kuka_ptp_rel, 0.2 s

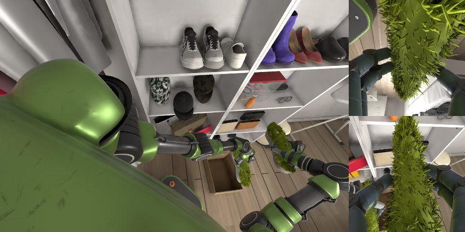R joints 17 14 103 53 -108 33, 638 -234 1037, 73 30 -61, 55 -78 28, 44, tips 0 -29 145, 12 30 146, -12 34 146. L joints -33 36 28 46 -31 148, 541 -191 764, -24 -31 -92, 77 -64 2, 44, tips 0 33 144, 12 -30 146, -12 -26 146. Torso joints 690. Camera 88 43 1682, 41 36 -84, 65 -76 0

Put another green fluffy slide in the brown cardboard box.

R: PTP_REL {A1 0.01, A2 0.02, A3 0.09, A4 0.03, A5 -0.08, A6 0.09}
R: GRIP(29.2)
L: PTP_REL {A1 -0.09, A2 -0.01, A3 0.01, A4 -0.06, A5 0.06, A6 0.11}
L: GRIP(28.9)
SET_torso({t1 -17.5})
